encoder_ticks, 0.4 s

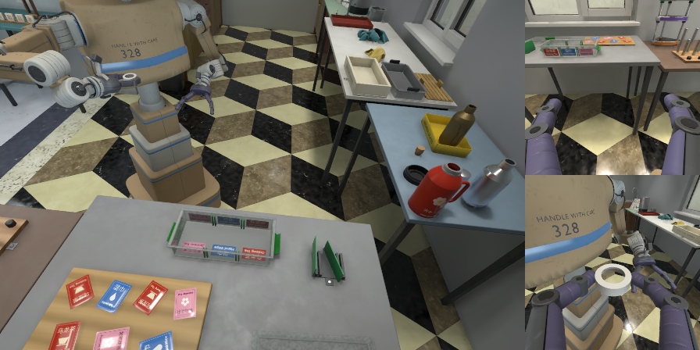R joints 95 47 -86 86 -69 76 119, 319 -159 1113, -53 81 -24, 84 55 0, 39, tips 0 -27 146, 0 28 147. L joints -4 27 -27 134 -25 -35 124, 359 53 933, 65 -70 -29, -73 -68 3, 126, tips 0 74 146, 0 -74 146. Torso joints 482. Base. Camera 1273 -416 1552, -50 50 -71, 66 75 6
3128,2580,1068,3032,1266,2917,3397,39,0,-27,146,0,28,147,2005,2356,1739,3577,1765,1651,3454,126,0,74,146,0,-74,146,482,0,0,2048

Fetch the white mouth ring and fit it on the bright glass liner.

3129,2580,1067,3030,1266,2917,3397,24,0,-18,143,0,15,143,2006,2356,1739,3577,1765,1652,3455,126,0,75,146,0,-74,146,482,82,24,2082
